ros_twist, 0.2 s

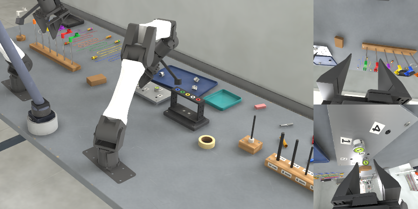R 424 -20 43, -39 50 -78, -80 -60 2, 42. L 215 318 189, 32 -1 -95, 1 100 -1, 75. Camera -579 -1245 885, 57 65 -51, 76 -65 3

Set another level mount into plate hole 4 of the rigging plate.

right_twist: {linear: {x: -0.003, y: 0.007, z: 0.003}, angular: {x: 0.04, y: 0.02, z: 0.00}}
right_gripper: {position: 0.042}
left_twist: {linear: {x: 0.000, y: 0.000, z: 0.000}, angular: {x: 0.00, y: 0.00, z: 0.00}}
left_gripper: {position: 0.075}
